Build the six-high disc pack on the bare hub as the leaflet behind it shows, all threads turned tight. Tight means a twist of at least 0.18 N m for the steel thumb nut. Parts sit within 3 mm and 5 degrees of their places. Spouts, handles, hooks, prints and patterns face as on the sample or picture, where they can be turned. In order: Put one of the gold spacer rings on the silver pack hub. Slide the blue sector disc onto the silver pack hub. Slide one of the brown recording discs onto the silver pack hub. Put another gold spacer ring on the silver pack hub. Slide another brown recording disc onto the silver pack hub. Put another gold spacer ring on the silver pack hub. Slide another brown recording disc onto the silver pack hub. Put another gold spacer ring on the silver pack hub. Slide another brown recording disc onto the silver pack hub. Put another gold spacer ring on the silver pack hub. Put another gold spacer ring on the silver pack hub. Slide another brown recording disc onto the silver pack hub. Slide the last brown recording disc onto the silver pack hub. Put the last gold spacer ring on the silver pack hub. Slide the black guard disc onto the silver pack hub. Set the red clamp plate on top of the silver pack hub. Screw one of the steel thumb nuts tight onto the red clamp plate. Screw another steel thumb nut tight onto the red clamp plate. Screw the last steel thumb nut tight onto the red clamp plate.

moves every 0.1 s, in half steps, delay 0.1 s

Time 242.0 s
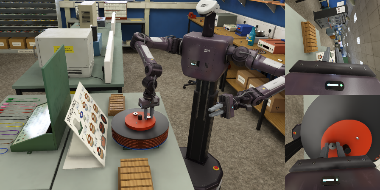C526 R512682543500600501406500467025e497587611 L579637482415507448481404519015e707614547

R500500503498544501500
R500500503500522500500
R498500504500510500500
hold
hold
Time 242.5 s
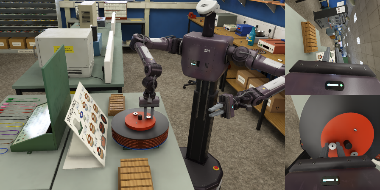C526 R512682543500600500400500493025e496589612 L579637482415507448481404519015e707614547

R500500503500504500517
hold
hold
hold
hold
R500498503
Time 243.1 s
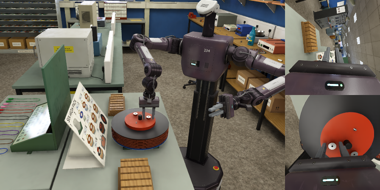C526 R512683543500600500400500494042e496589612 L579637482415507448481404519015e707614547

hold
hold
R500488503
R500476503
R500464503e507472500
R498456507498500501500e508458507
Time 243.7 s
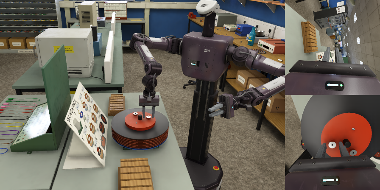C526 R512679543500600500400500495042e496588612 L579637482415507448481404519015e707614547

R486464525494494505500e491466529
R471480549492488509500e473480555
R452494570490484513500e464490572
R442504580491480514500e462496583
R436512585496476515500e466504582
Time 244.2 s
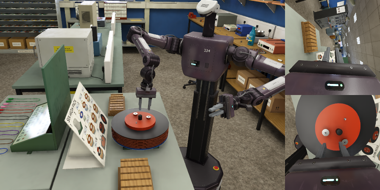C526 R504673555492599493402491485042e491580624 L579637482415507448481404519015e707614547

R434514586501474514500e471516581
R431514586504474512500e477516579
R429516585507472512500
R429516582508472511500
R430518584510474510500
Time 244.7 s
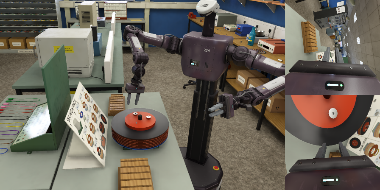C526 R485677578482598492410480460042e483583649 L579637482415507448481404519015e706613547

R428518584511472512500
R426518582511472512500e499538573
R428518581511472512500e504544572
R429520582511472512500e509548573
R428520581511472512500e515542571
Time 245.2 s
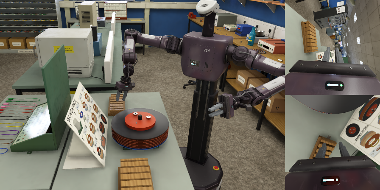C526 R465683600474596496426477436042e482592671 L579637482415507448481404519015e706614547

R428520581511472512500e518540569
R428520581512472513500
R428520581512472513500
R428520578511470512500
R430520580511470512500
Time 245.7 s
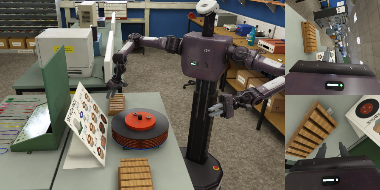C526 R444689622465593498449479417042e489603690 L579637482415507448481404519015e706614547

R428518581511472512500
R428518578511472512500
R428520578511472512500
R428520578510472513500
R430518577510470513500
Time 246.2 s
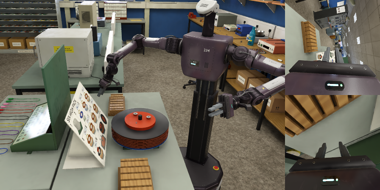C526 R423695644456590497475484405042e496608702 L579637482415507448481404519015e706614547

R430518577511470512500
R430518577511472512500
R432520576511474512500e494500492
R432520573508474511500e485496484
R435520570507476510500e473486470
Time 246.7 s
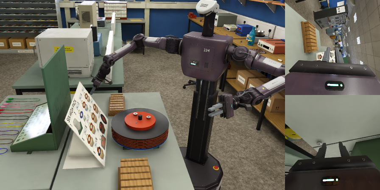C526 R403701666448585493502493400042e498608704 L578637482415507448481404519015e706614547

R445522563509480508500e467488459
R454518549506482508500e469496458
R468514534504488505500
R483512520502494503500
R494510509502496503500
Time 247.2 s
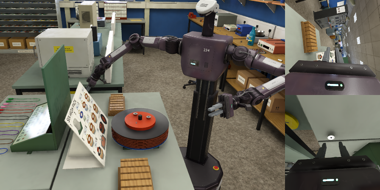C526 R389707680444582489518499402042e491606695 L578637482415507448481404519015e706614547

R501510504
R501508502
R502508499
hold
hold
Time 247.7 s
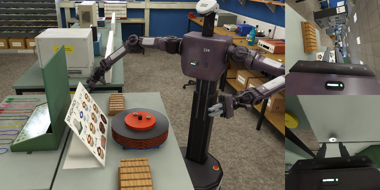C526 R389710681444582489520500402042e489607691 L578637482415507448481404519015e706614547

hold
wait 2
R504496499
R506496498
hold
hold
